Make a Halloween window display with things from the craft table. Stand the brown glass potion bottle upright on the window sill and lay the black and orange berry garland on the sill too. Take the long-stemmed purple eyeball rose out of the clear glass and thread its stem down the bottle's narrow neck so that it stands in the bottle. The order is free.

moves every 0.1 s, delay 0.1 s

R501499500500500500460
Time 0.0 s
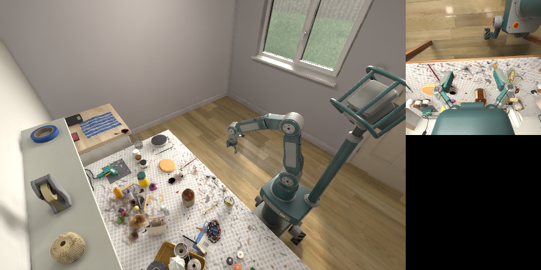C541 R548746489499600500560500420070

R499498492500499500460
R497498481500497500460
R494498468500495500467
R492497457500493500500
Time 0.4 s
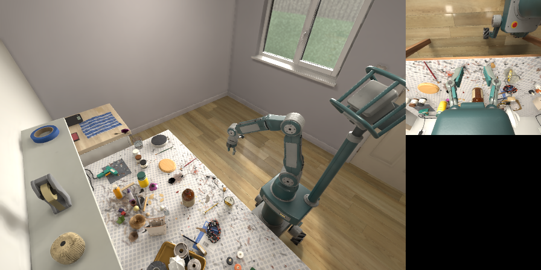C541 R547745483500600500563500422030

R490497450500492500500
R490497448500492500500
R490498448500492500500
R490498448499491500500
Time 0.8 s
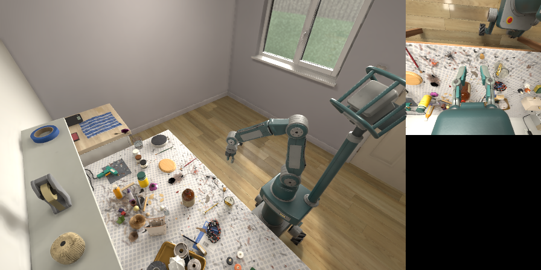C541 R542745462500600501571501430026

R490497448499491500500
R490497448499492500500
R490497449499492500500
R489497449499491500500
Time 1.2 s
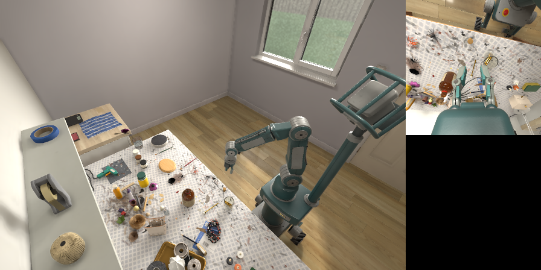C541 R538744438500600500580500440026

R489497448500491500500
R489498448500492500500
R489497448499492500500
R490498448499491500500
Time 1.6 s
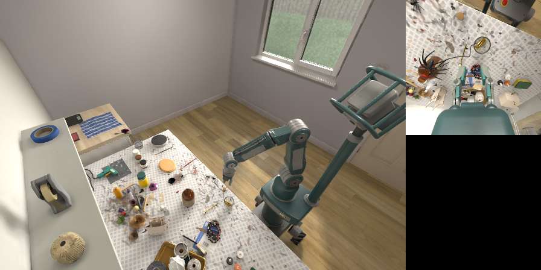C541 R533744416500600501587500451026

R490499449499491500500
R489501450499492500500
R489506451499492500500
R490512452499492500500
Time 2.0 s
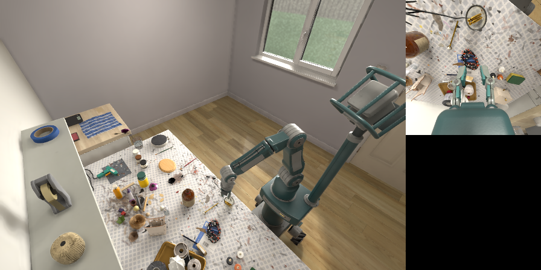C541 R529744393500600500593500462026

R491520457499493500500
R492528463500494500500
R494535471500495501500
R495539478499497501500
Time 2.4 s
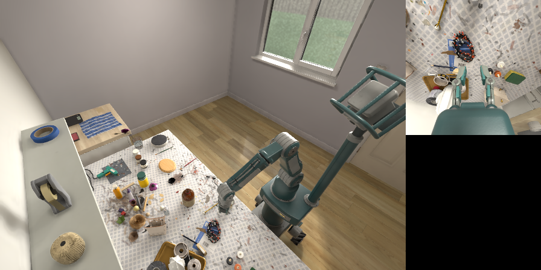C541 R525755375500600501596500472026

R497542486499498500500
R498543492499498500500
R500543497
R500541500
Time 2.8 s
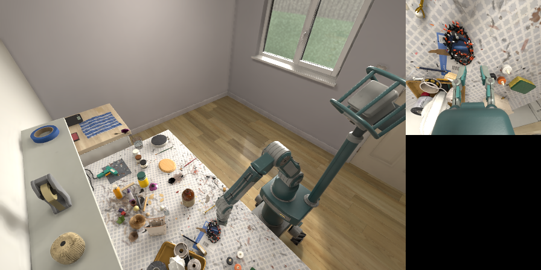C541 R524774369500600500597500475026

R500535500
R501526501
R501514501
R500504501
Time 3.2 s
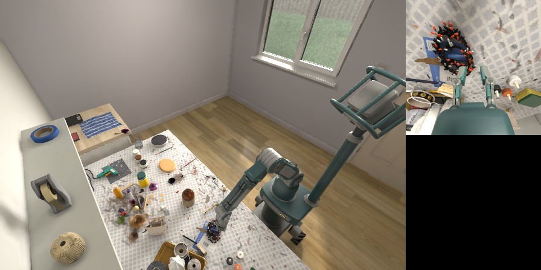C541 R524788368500600500597500475026

hold
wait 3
R501498501
R501497502
hold
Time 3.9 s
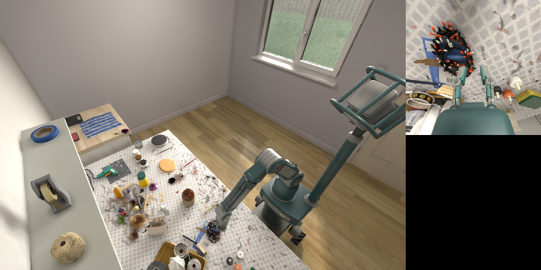C541 R524789369500600500597500475026

hold
R500500500
R497506498500501500500
R494512496
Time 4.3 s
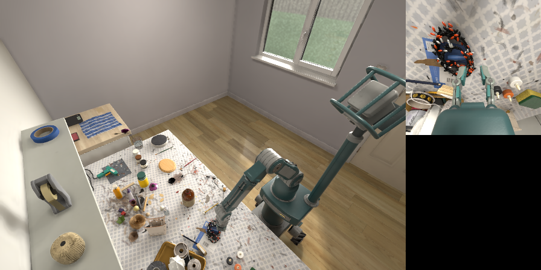C541 R524789369500600500597500475026

R494514496500501500500
R496514498
R498513499
R500512500
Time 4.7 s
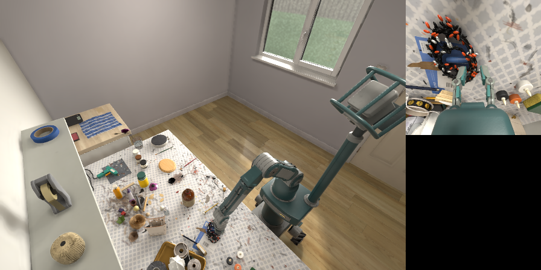C541 R522796367500600500596500474026

R500509501
R500506501
R501503501
hold
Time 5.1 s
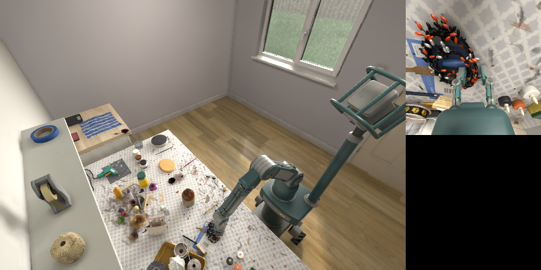C541 R521800367500600500596500474026

hold
hold
R500498501500500500488
hold
hold
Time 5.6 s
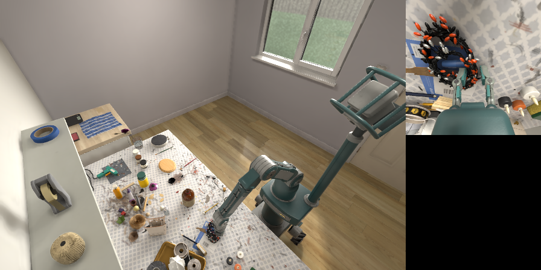C541 R522800367500600500596500474020

hold
hold
R501499500500500500495
hold
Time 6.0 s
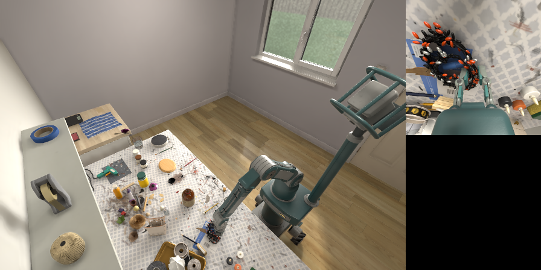C541 R522800367500600500596500474017

hold
R500498501
R500495501
R500488501
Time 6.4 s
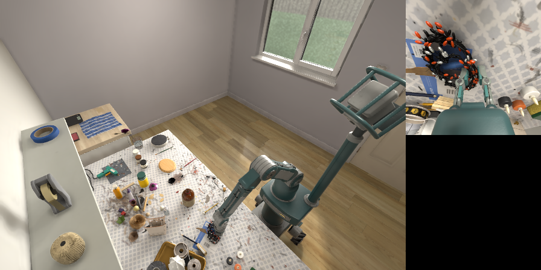C541 R522800367500600500596500474016

R501484501
R500484501
R500489500
hold
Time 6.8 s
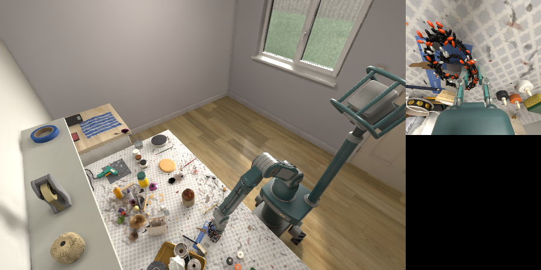C541 R521795367500600500596500474016

hold
hold
R501488501
R501475501
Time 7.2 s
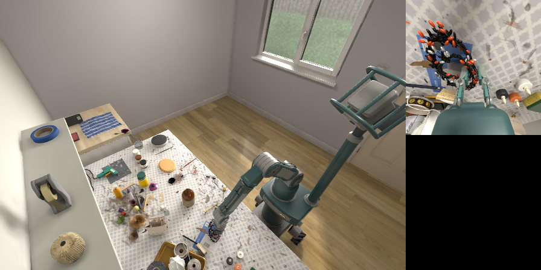C541 R522794367500600500596500474015

R501463501
R500455501
R500450501
R500450501
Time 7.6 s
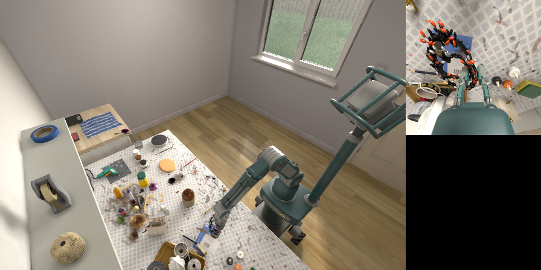C541 R522777367500600500596500474015

R501450500
R501450501
R501450504
R502451508500498500500
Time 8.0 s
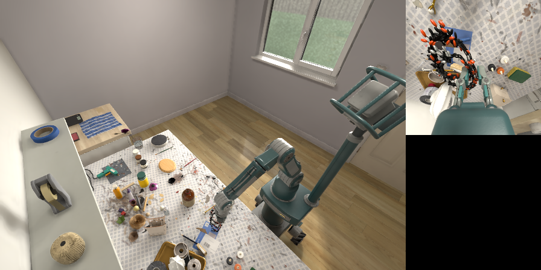C541 R522755367500600500596500474015

R504453515500495500500
R506457523500493500500
R509465532500491500500
R511474539500489500500
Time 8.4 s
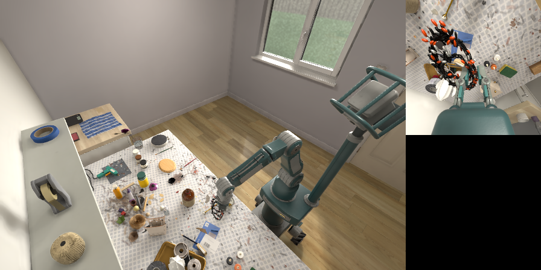C541 R524736375500600500598500482014

R512483542500488500496
R511491541500488500508
R509496532501491500500
R506498521501494500500
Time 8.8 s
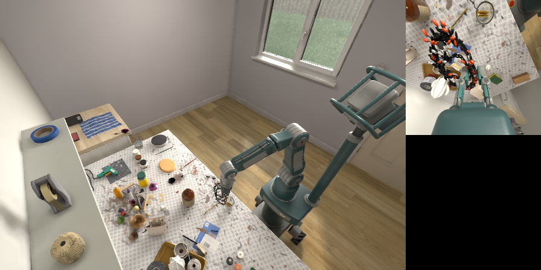C541 R528730392500600500600500499014

R503499511
R501499504500499500500
hold
hold
hold
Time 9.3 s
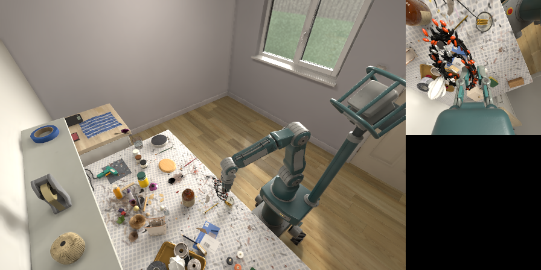C541 R529730396500600500600500503014

hold
B499498498
B494493490
B488486479
B481479468
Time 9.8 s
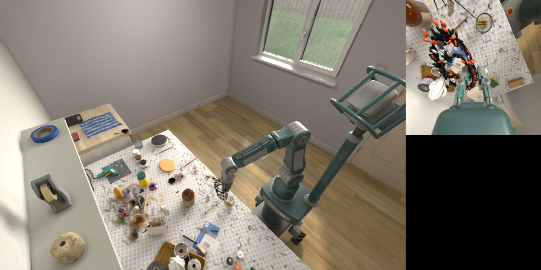C541 R529730398500600501600500502014

B476472458
B470467449
B465462441
B461459435
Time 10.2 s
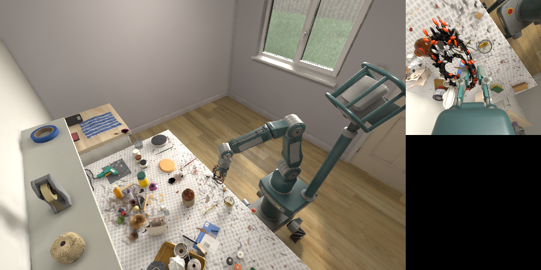C541 R527730427500600500599500489014

B458456429
B455454424
B453452422
B453452422
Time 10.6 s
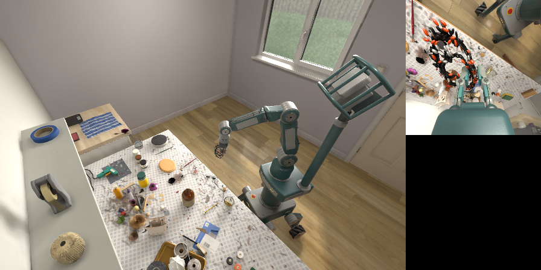C541 R532730477500600500595500468014

B454453423
B456454426
B458456429
B462460435
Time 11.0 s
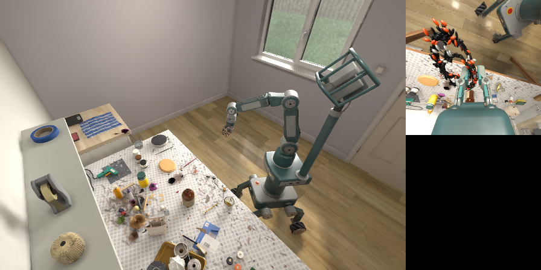C541 R550730530500600500585500447014

B466464442
B471469450
B476474459
B483480469
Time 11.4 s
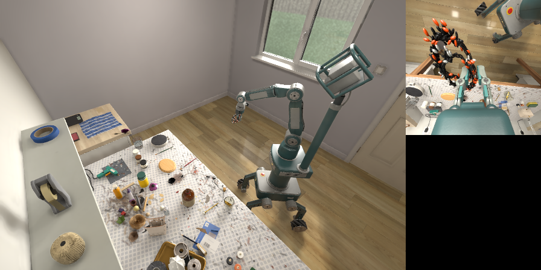C541 R572730566500600500574500433014

B489487480
B496494490
B500495494
B502490488
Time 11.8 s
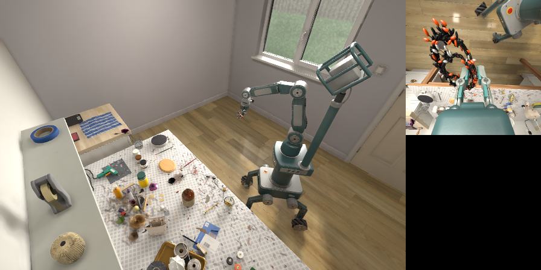C541 R582730578500600500569500428014

B503479477
B504468466
B504459456
B504453446
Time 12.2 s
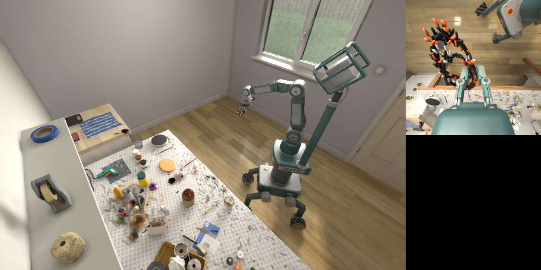C541 R586730590500600501564501423014

B504448439
B505443433
B505439428
B505436424
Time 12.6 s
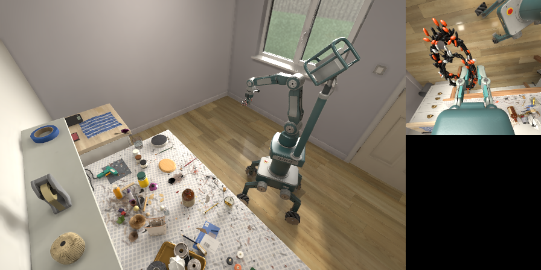C541 R603730630500600500549500413014

B504435422
B504434422
R501498499 B505435423
B505437426
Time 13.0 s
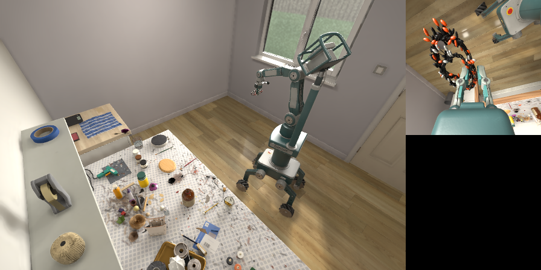C541 R636730674500600500528500404014

B505441431
B504446437
B504453444
B504460452
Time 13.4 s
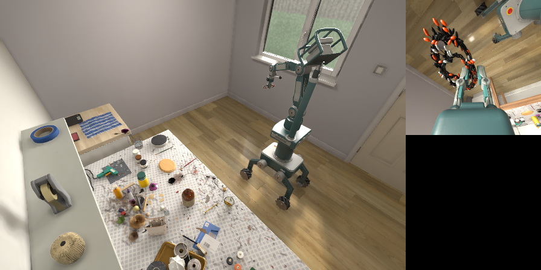C541 R673730707500600500506500400014

B504468461
B503476472
B502486483
B501494492
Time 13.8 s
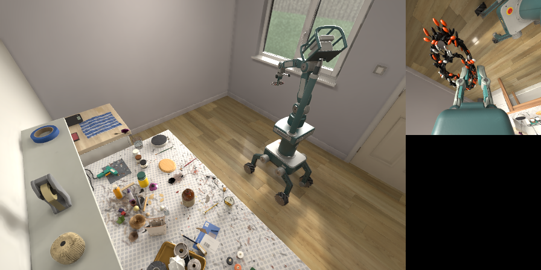C541 R697730721500600500494500400014

B504497493
B511494486
B519487475
B526480464
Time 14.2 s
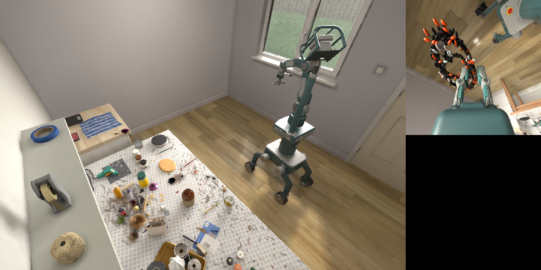C541 R701730724500600501491501400014

B532475454
B537471446
B542468438
B545466432
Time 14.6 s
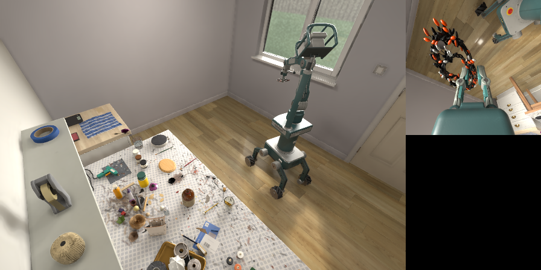C541 R719730743500600500477500403014

B548464427
B550462425
B552461423
B552460422
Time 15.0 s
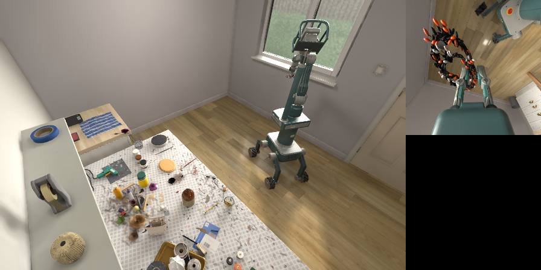C541 R751730767500600500457500410014

B551460422
B549461426
B547464430
B543468435
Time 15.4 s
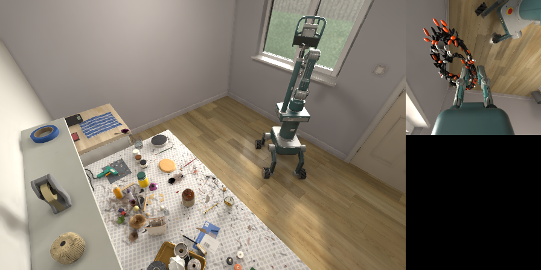C541 R791730785500600500437500422014

B538472442
B533476451
B527480460
B520486470
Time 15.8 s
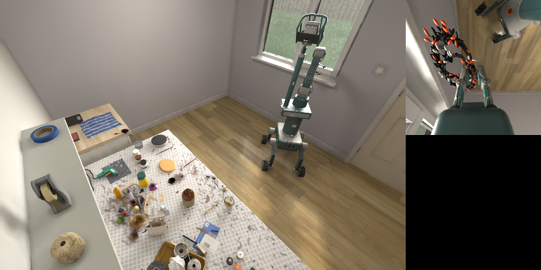C541 R824730792500600500424500435014

B513491481
B506496491
hold
hold
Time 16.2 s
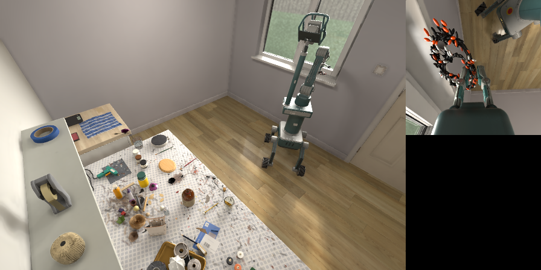C541 R837730792500600500420500440014

hold
hold
hold
R509502506
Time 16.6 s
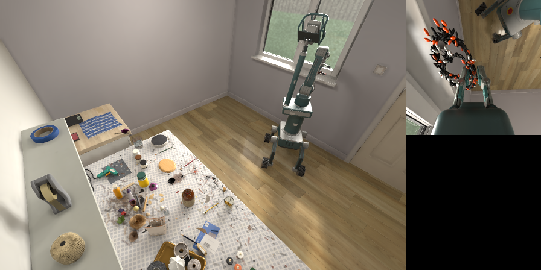C541 R836730792500600500420500440014

R519507514
R529511521
R536513525
R540515528500499500500
